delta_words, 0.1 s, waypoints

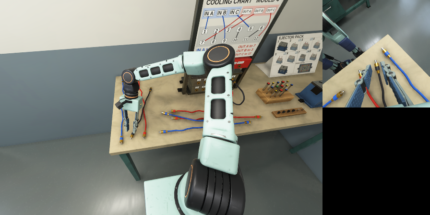R -161 622 371, -11 91 -40, -97 -1 26, 30. Base. Head -9 50. Camera 691, 0 77 64, 100 0 0

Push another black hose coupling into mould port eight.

R right 3 down 38 away 3 tipaway 0 E503499
